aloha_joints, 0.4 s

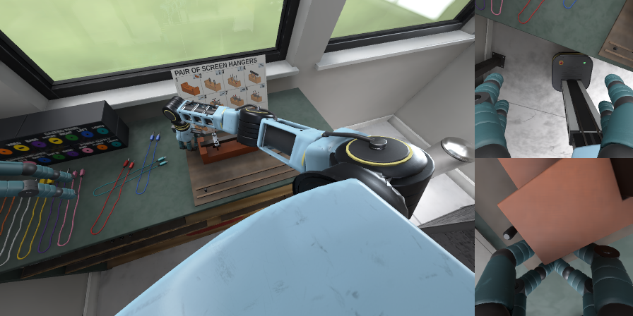R joints 61 9 -65 43 56 -81 -101, 587 -124 26, 0 0 -100, -66 75 0, 4, tips 19 -10 131, 19 11 131, -19 6 130, -19 -5 130. L joints 134 58 -105 121 -59 98 -28, 361 200 379, 0 0 -100, 0 -100 0, 112, tips 19 66 131, 19 -66 131, -19 -66 131, -19 66 131. Torso joints 746. Base. Head -36 58. Camera 109 -40 631, 42 -31 -85, -59 -81 0
[2.337, 1.009, -1.834, 2.116, -1.027, 1.703, -0.480, 1.00, 0.019, 0.066, 0.131, 0.019, -0.066, 0.131, -0.019, -0.066, 0.131, -0.019, 0.066, 0.131, 1.058, 0.157, -1.135, 0.751, 0.983, -1.418, -1.767, 0.04, 0.019, -0.010, 0.131, 0.019, 0.011, 0.131, -0.019, 0.006, 0.130, -0.019, -0.005, 0.130, 0.746, 0.000, 0.000, 0.000, -0.632, 1.019]

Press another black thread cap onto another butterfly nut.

[2.339, 1.008, -1.832, 2.114, -1.025, 1.705, -0.480, 1.00, 0.019, 0.066, 0.131, 0.019, -0.066, 0.131, -0.019, -0.066, 0.131, -0.019, 0.066, 0.131, 1.102, 0.223, -1.138, 0.895, 1.022, -1.515, -1.707, 0.00, 0.019, 0.003, 0.125, 0.019, -0.010, 0.121, -0.019, -0.010, 0.120, -0.019, 0.011, 0.121, 0.744, 0.000, 0.000, 0.000, -0.632, 1.019]
